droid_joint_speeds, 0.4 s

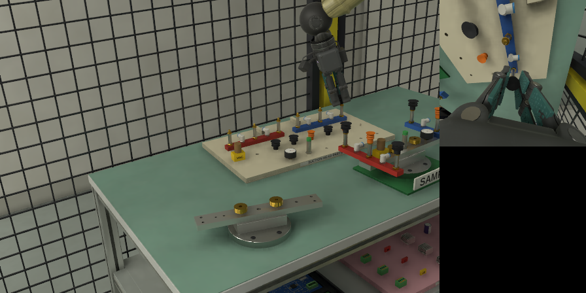R joints 120 31 26 82 -54 -70 -10, 806 -385 86, -24 -17 -96, 57 -82 0, 20. Torso joints 643. Base. Camera 299 936 570, 53 -75 -41, -83 -55 -7

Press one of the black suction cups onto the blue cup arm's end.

[-0.02, -0.02, 0.01, -0.05, 0.01, -0.01, -0.02, 1.00, 0.000, 0.000, 0.000, 0.000]
